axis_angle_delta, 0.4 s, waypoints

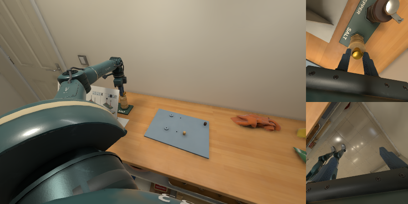R 390 -546 1254, 0 0 -100, 0 -100 0, 110. L 382 696 1030, 0 1 -100, 65 76 1, 31. Base. Head 47 37. Camera 88 64 1445, 55 58 -60, 73 -68 0

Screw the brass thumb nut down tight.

right position: 0.0 0.0 0.0
left position: 0.0 0.1 -0.1; rotation: 0.00 -0.01 1.00 28.5; gripper: 1.7
base: 0.0 0.0 0.0
head: -0.1 0.0
